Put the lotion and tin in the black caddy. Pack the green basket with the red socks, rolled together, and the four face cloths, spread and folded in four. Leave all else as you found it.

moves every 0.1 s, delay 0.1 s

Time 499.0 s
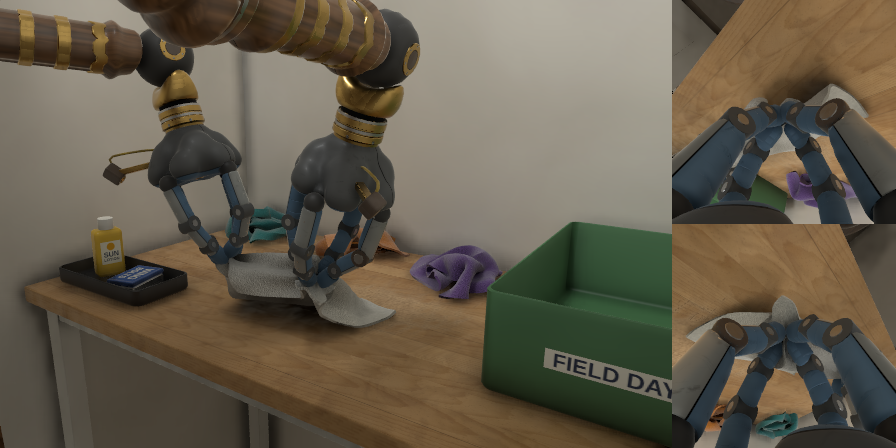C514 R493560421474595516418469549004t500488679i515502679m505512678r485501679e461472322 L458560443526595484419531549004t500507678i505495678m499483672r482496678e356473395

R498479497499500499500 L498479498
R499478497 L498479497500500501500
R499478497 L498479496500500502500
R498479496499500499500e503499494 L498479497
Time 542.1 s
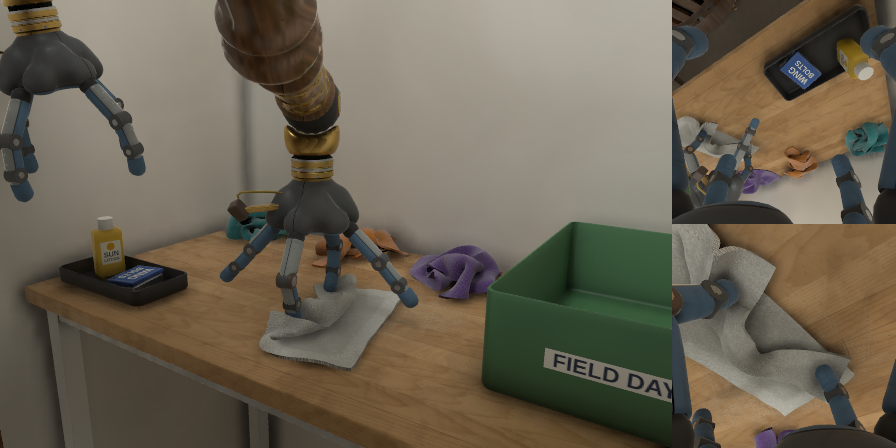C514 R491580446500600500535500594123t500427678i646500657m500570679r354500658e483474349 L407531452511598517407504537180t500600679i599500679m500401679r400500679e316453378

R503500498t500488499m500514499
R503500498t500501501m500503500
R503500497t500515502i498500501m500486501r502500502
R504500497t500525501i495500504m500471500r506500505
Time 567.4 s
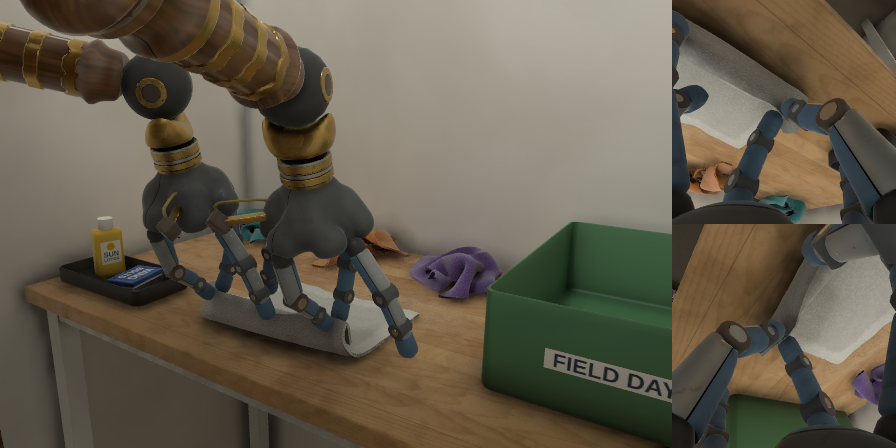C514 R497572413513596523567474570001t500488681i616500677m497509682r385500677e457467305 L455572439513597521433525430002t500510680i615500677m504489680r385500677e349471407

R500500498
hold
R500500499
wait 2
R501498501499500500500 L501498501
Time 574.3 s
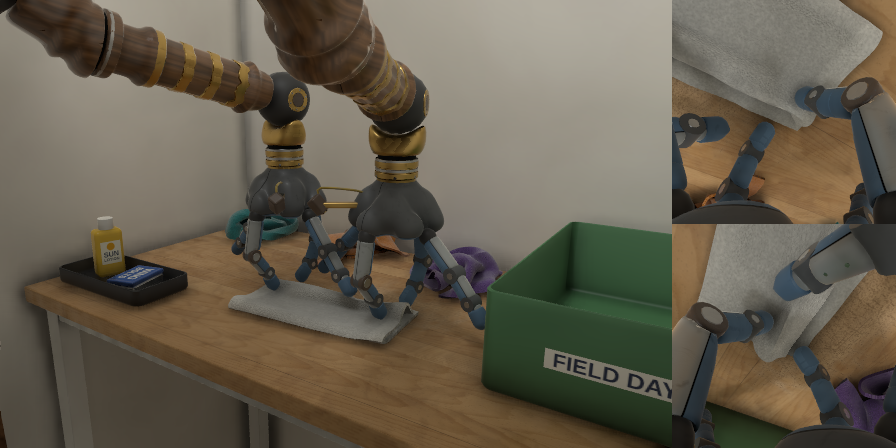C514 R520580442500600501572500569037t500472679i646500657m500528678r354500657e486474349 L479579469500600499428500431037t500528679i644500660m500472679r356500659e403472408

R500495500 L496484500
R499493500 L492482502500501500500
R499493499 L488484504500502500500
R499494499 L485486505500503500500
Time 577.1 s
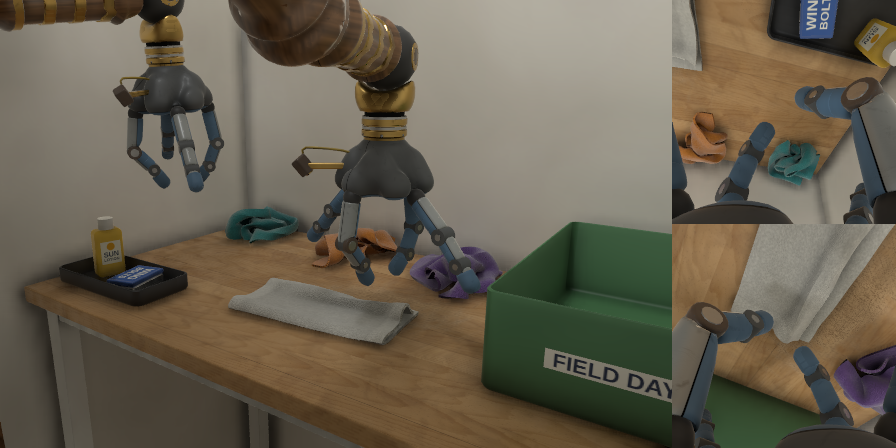C514 R515566437500600501574499567037t500472679i646500657m500528678r354500657e480475340 L434541486505600507409507460037t500528679i644500660m500472679r356500659e358473406

hold
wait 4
R498500500500502500500t500494500m500506501
R497500500500505500500t500489500m500511501
R496500501500507500500t500490500m500510500
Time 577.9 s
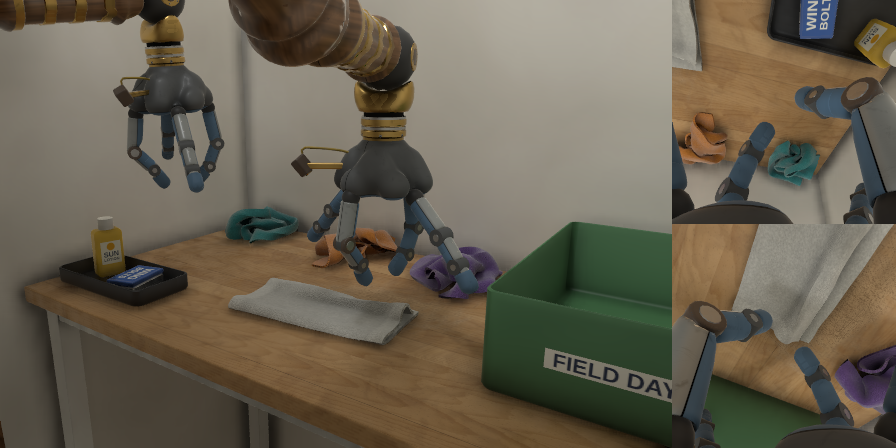C514 R514566437500600501576500565043t500468679i646500657m500531679r354500657e480475340 L434541486504600507409507460037t500528679i644500660m500472679r356500659e358473406

R494500502500508500500
R493500502500509500500
R493501502500511500500
R492501503500511500500m500501500
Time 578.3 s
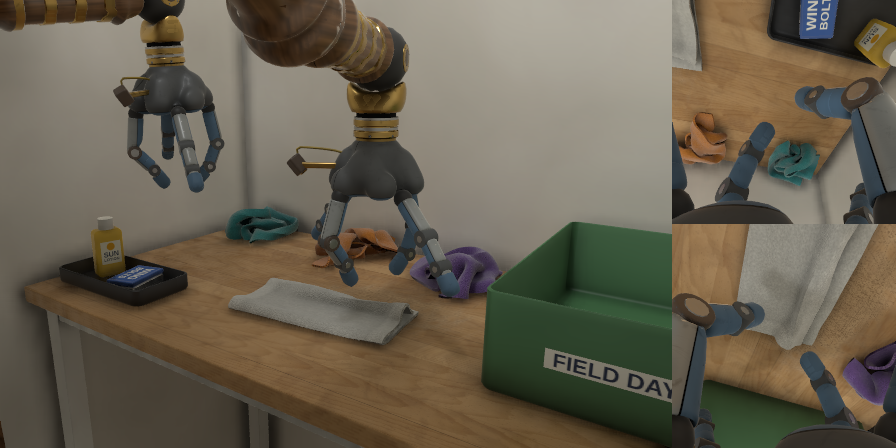C514 R512566438500600500584500554059t500461679i646500657m500539679r354500657e480475341 L434541486504600507409507460037t500528679i644500660m500472679r356500659e358473406

R492500503500511500500
R493500503500511500500
R493501502501511500500
R492501502501511501500
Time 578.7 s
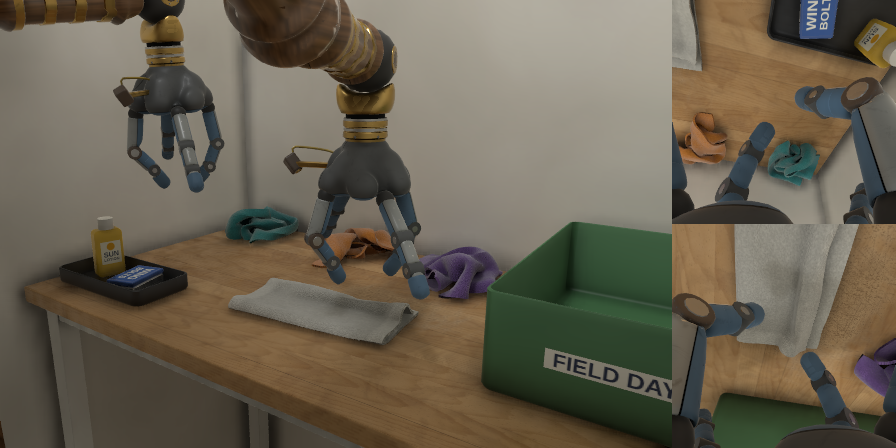C514 R509567440501600500592499538060t500461679i646500657m500540679r354500657e481475342 L434541486504600507409507460037t500528679i644500660m500472679r356500659e358473406

R492501502500511501500
R493500503500511500500
R493500503500511500500
R493500503500510500500
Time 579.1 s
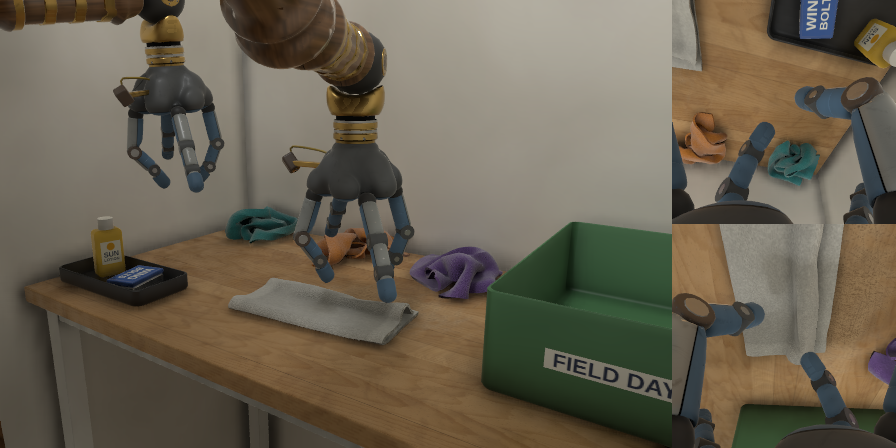C514 R506567441500600500597500524060t500461679i646500657m500540679r354500657e481475342 L434541486504600507409507460037t500528679i644500660m500472679r356500659e358473406

R493500503501510500500
R493500503501511500500
R493501503500511500500 L500499498
R493501503500511500500
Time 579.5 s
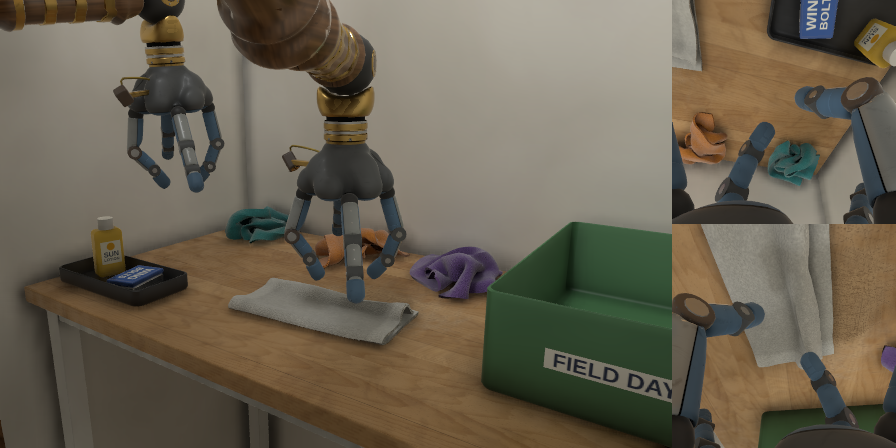C514 R502568443500600500600500504060t500461679i646500657m500540679r354500657e481475343 L434541486504600507409507460037t500528679i644500660m500472679r356500659e358473406

R493501503500511500500
R493502502500511500500
R493503502501511501500
R494504502501511501500
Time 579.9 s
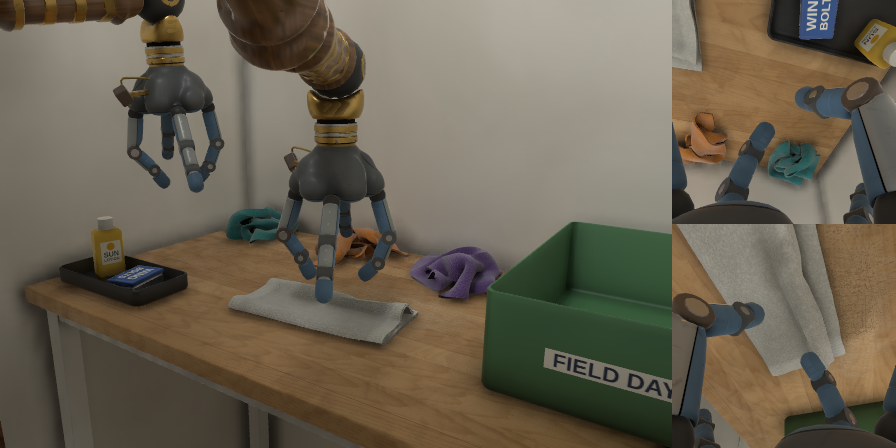C514 R499569445500600500599500487060t500461679i646500657m500540679r354500657e482475345 L434541486504600507409507460037t500528679i644500660m500472679r356500659e358473406

R494504501500510500500
R494504501500510500500
R494505502500511500500
R494505503500511500500
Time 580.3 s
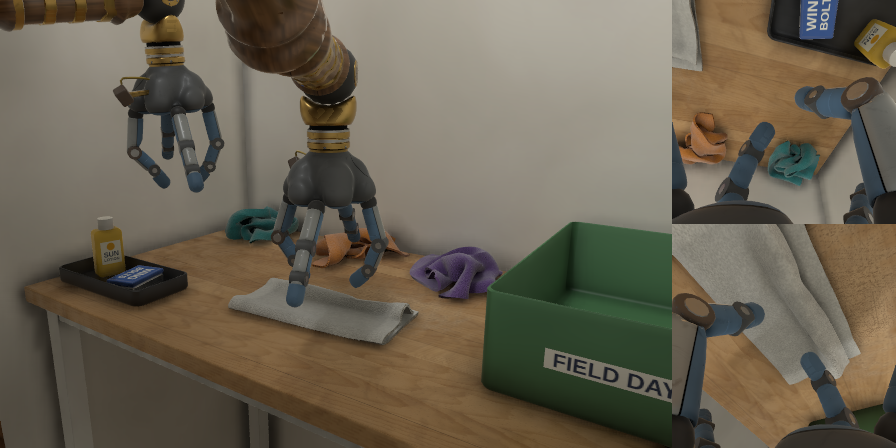C514 R497571446500600500596500472060t500461679i646500657m500540679r354500657e482475346 L434541486504600507409507460037t500528679i644500660m500472679r356500659e358473406

R495505502501511500500
R495504502501510500500
R495503501500508500500
R496502500500506500500
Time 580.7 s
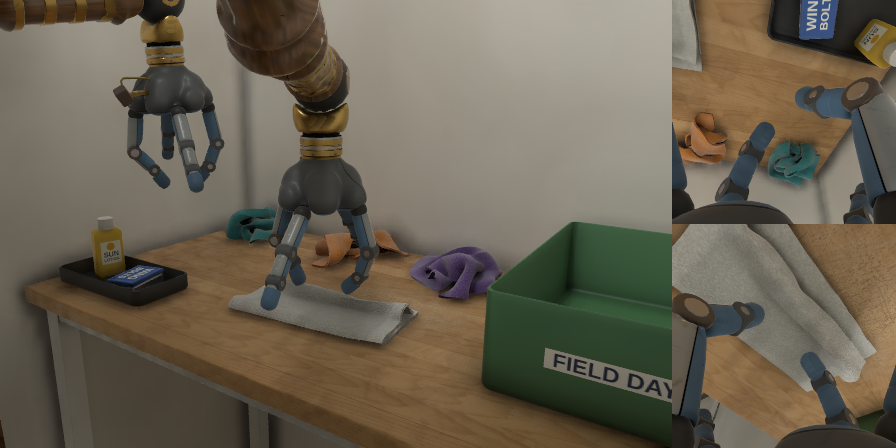C514 R494573448501600500589500455060t500461679i646500657m500540679r354500657e483475347 L434541486504600507409507460037t500528679i644500660m500472679r356500659e358473406

R498502500500505501500
R499501500
hold
R500499499501500500500
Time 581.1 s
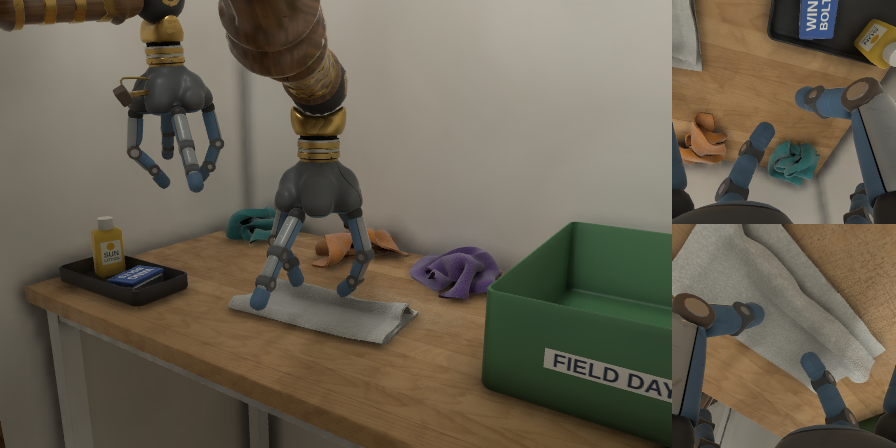C514 R493574448500600500586500450060t500461679i646500657m500540679r354500657e483474348 L434541486504600507409507460037t500528679i644500660m500472679r356500659e358473406

hold
hold
R500501499
R500504499
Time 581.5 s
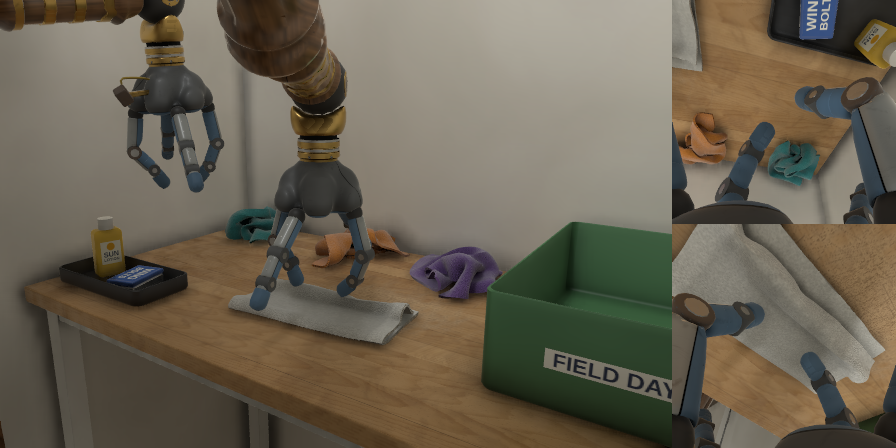C514 R493574448500600501586500450060t500461679i646500657m500540679r354500657e483474348 L434541486504600507409507460037t500528679i644500660m500472679r356500659e358473406

R500505499
R500506498
R500508499
R500509499
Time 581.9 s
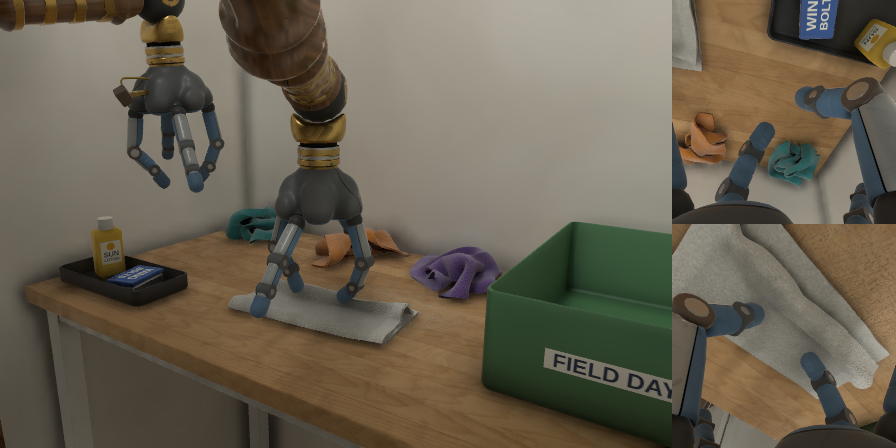C514 R493576448500600500586500450060t500461679i646500657m500540679r354500657e483474349 L434541486504600507409507460037t500528679i644500660m500472679r356500659e358473406

R500508499
R500507499
R500505499
R500504499
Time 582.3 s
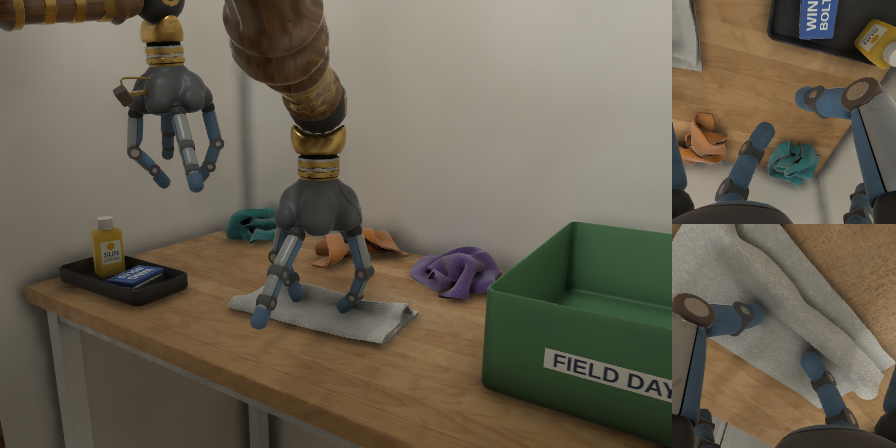C514 R493581448500600500586500450060t500461679i646500657m500540679r354500657e484474350 L434541486504600507409507460037t500528679i644500660m500472679r356500659e358473406

hold
hold
Rt500503500m500498500
Rt500506500m500495500
hold
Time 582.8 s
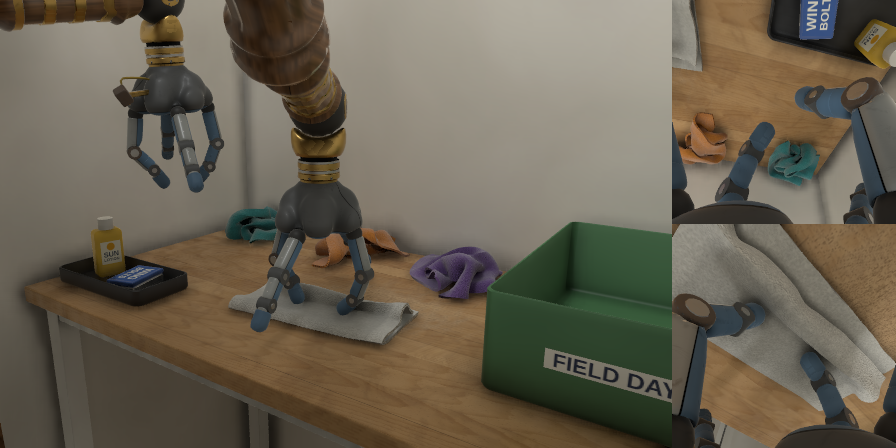C514 R493581448500600501586500450058t500462679i646500657m500539679r354500657e484474350 L434541486504600507409507460037t500528679i644500660m500472679r356500659e358473406

Rt500506500m500495500
Rt500506500m500495500
Rt500506500m500495500
Rt500506499m500495500
